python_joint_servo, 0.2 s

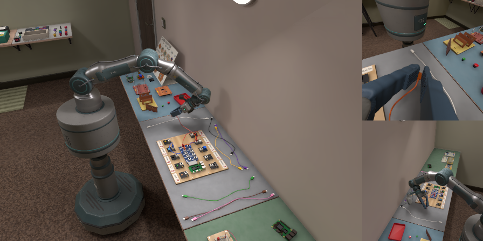R joints 46 66 65 10 99 18, 411 -340 100, -41 67 -62, 89 43 -12, 9. Torso joints 221. Base. Camera -499 -1428 1063, 54 60 -58, 73 -68 -3
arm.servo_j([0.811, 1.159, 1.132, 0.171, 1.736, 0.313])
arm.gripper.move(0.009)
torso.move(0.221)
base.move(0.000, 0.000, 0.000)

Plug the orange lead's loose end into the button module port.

arm.servo_j([0.837, 1.086, 1.216, 0.164, 1.668, 0.463])
arm.gripper.move(0.007)
